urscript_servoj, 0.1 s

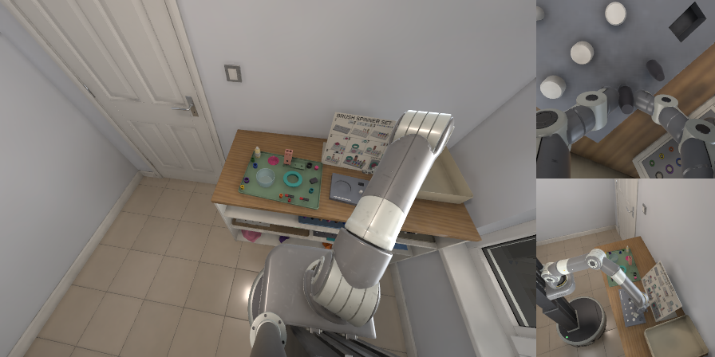R joints 22 57 -22 81 16 55 -103, 593 -373 916, 6 4 -100, 84 54 7, 11, tips 0 -18 176, 30 106 172, 0 17 178, -30 98 175. Torso joints 866. Base. Camera 11 165 1724, 56 7 -83, 13 -99 0
servoj([0.3907, 0.9922, -0.3831, 1.4112, 0.2854, 0.9518, -1.8024])
rq_move(236)
set_thumb([0.000, -0.018, 0.176])
set_index([0.030, 0.106, 0.172])
set_middle([0.000, 0.017, 0.178])
set_ring([-0.030, 0.098, 0.175])
set_torso([0.866])
set_base([0.000, 0.000, 0.0000])

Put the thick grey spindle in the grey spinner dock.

servoj([0.3918, 0.9955, -0.3814, 1.4109, 0.2881, 0.9465, -1.8018])
rq_move(255)
set_thumb([0.000, -0.010, 0.172])
set_index([0.030, 0.108, 0.170])
set_middle([0.000, 0.005, 0.173])
set_ring([-0.030, 0.098, 0.176])
